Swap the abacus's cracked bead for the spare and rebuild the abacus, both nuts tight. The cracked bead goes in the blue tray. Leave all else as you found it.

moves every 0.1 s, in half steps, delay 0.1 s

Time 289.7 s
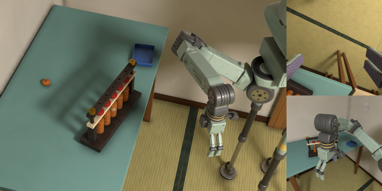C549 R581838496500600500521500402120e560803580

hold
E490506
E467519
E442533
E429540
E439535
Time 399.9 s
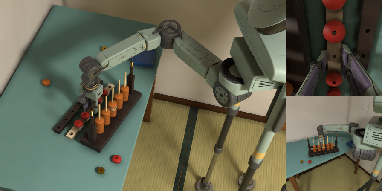C549 R469885565500600500412500547027e547816611

R500500500500498500523
hold
hold
hold
hold
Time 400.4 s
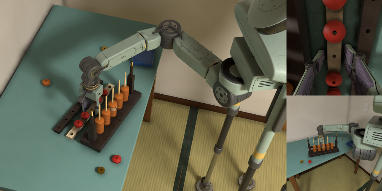C549 R469885565500600500411500546050e547816611

hold
R500494500
R500482500
R500462500
R500438500
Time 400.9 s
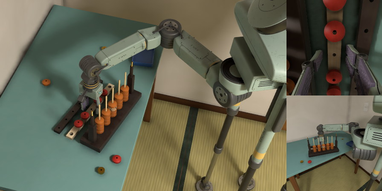C549 R469881565500600500411500546050e547814611

R504420499
R507408496
R509402496
R511400496
R511402496
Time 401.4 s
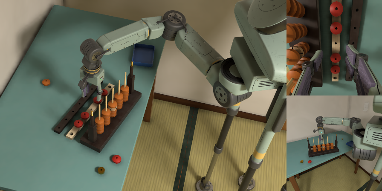C549 R471856564499600500411499546050e549801610

R511402494
R515404493
R521406492
R532414485
R547440478
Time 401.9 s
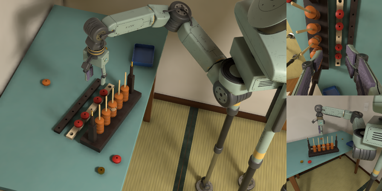C549 R477830561499600500411499546050e552789608

R560468472
R567492468
R558510474
R536518485
R517518493
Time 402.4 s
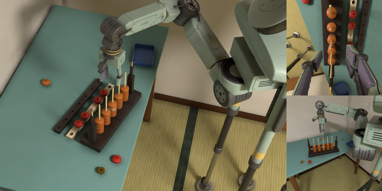C549 R491828555499600500411499546050e559786612

hold
hold
R500500500500500500500
hold
R500506500
R500518498
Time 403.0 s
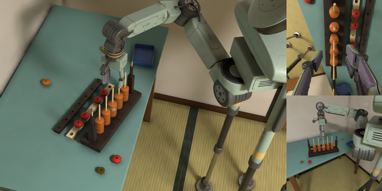C549 R492829554500600500411499546050e559786612

R500538498
R500558500
R500572500
R500582500
R500580500
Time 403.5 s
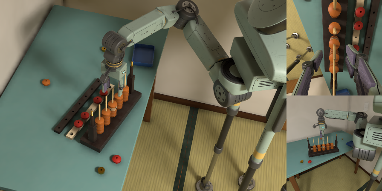C549 R492846554500600500411500546050e558794615

R500576500
R500564500
R500546500
R500524500
R500508500
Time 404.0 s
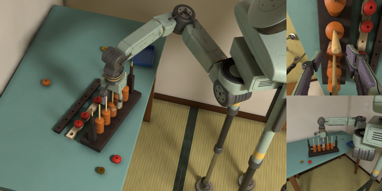C549 R492861554500600500411500546050e557801616

hold
hold
R500500500500500500480
hold
hold
hold
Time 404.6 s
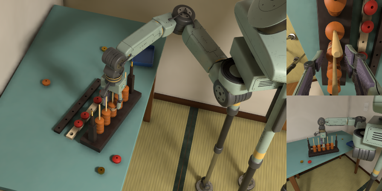C549 R492861554500600500411500546038e557801616

hold
hold
R500496500
R500486500500500500496
R500472502
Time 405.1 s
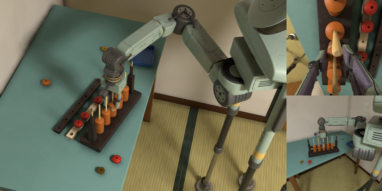C549 R492860554500600500411500546034e557800616

R500444502
R500422500
R500404500
R500398498
R501404496500492498500
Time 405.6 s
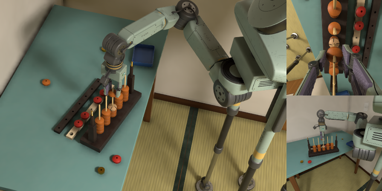C549 R492838554499600500411499546033e559790614

R504420487500484498500
R511448465500476500500
R521474441500468500500
R528496425502464500500
R531508418500462500500
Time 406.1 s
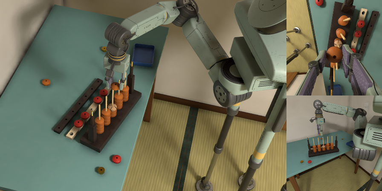C549 R496826543499600501403499523033e554785609

R527526429500462498500
R521544443500464498500
R514566458498464500500
R511584471498462500500
R508590480498464500500
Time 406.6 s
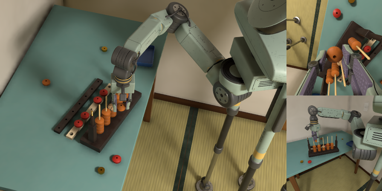C549 R501840529500600500401500488033e546792605

R507596482500462500500
R505596483500462500500
R507592482500464500500
R507592484498464500500
R505592487498464500500
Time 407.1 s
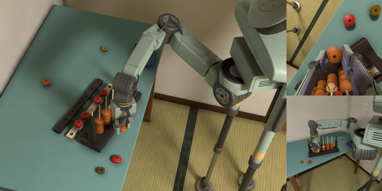C549 R503865524500600500411500455033e542807605

R504588489500468500500
R503576493500476502500
R502556498500486502500
R500534502
R500518502
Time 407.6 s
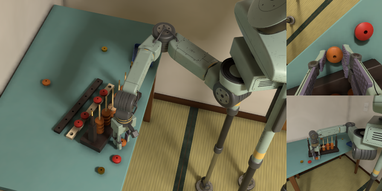C549 R504884522500600500421500439033e540816605

hold
R500500500
hold
R500500500500500500510
hold
hold
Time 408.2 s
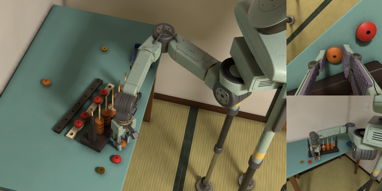C549 R504884522499600500421500439039e540816605

hold
R500498500
R500488500
R500474500
R500456500501496504500
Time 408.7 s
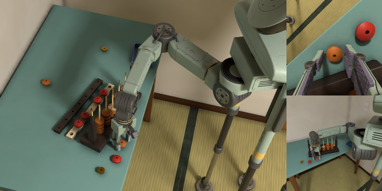C549 R504882522499600500421500439044e540815605

R499440504504490509500
R502436518509484515500e514458507
R505436536514480520500e526456515
R508438551517478523500
R510436561517478523500
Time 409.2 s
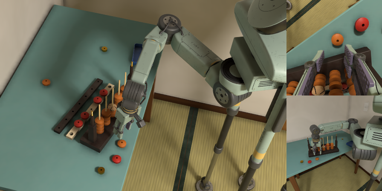C549 R505865529483598508431495427044e546803609

R511438563518478521500
R508442562520478520500
R501454557520480518500
R490470551517484515500
R470498545515486513500
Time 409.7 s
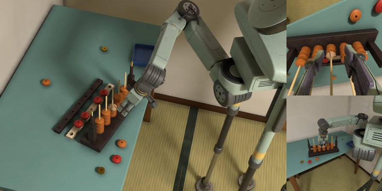C549 R505851545463591519448497415044e562794617

R456522537513490512500
R460526526510494508500
R473518516505496505500
R487510507
R496504501
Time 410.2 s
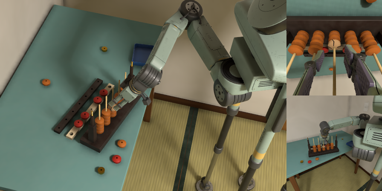C549 R497856552456587523453500412044e564796619

hold
hold
R500500500500500500494
R498504500
R496508501
R496508503
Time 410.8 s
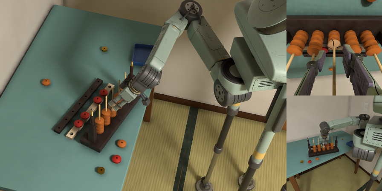C549 R497857552456587523453500412038e563796619

R496508503
R496510503
R496510503
R496510503
R495508503
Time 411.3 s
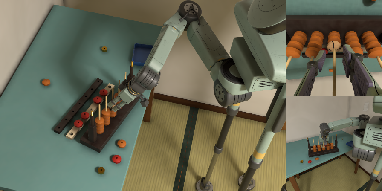C549 R496859552456587523453500412038e563797619

R494508501
R494508501
R496510503
R496510503
R496510503
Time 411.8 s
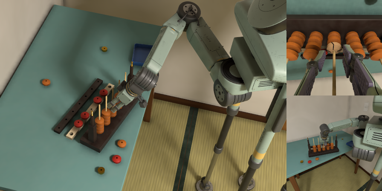C549 R494862553456587523453500412038e563798619

R495508503
R495508503
R496508501
R496510501
R495510503
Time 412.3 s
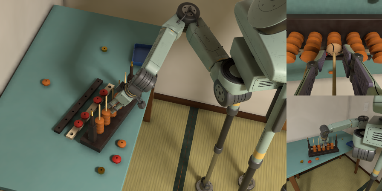C549 R493864554456587523453500412038e562800619

R495508503
R496508501
hold
hold
hold
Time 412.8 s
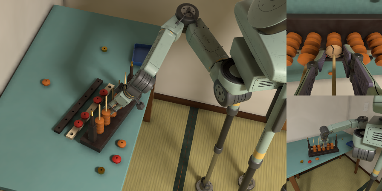C549 R492866554456587523453500412038e562800619

R500500500502500500493
hold
hold
hold
hold
R500500500500500500494
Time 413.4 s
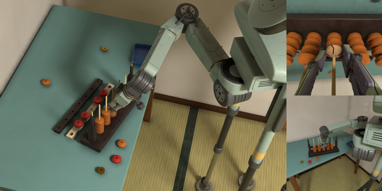C549 R492866554456587524453500412035e561800619

R500494500
R500482500e505500505
R500458502
R500432502
R500412500
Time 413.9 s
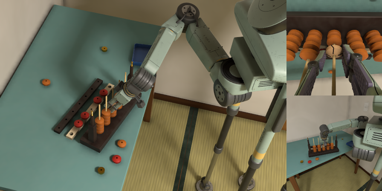C549 R492859554456587524453500412035e563797619

R498400500500500500500
R498400500
R500400500
R504410507496506499500
R507434523491512496500
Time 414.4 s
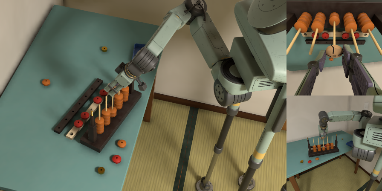C549 R492833554456587523453500412035e567785617

R514460548489516494500e535508520
R523486573487518495500
R529498592487520495500
R532502600487520495500
R532502600486520493500
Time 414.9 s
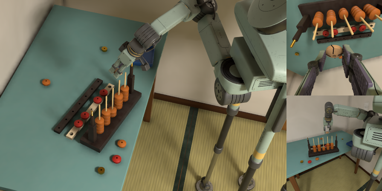C549 R498825572463591519440492421035e583791625

R533502602488522492500
R535502601488522492500
R535502601488522492500
R533510602488522490500e568494503
R531520596490522490500e559488498
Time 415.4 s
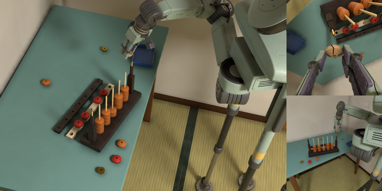C549 R507826599473595513425487436035e602797629

R530534590490524492500e545508501
R527552584490524492500e534530505
R526564580492524489500
R525570573492522491500
R524572571492522491500
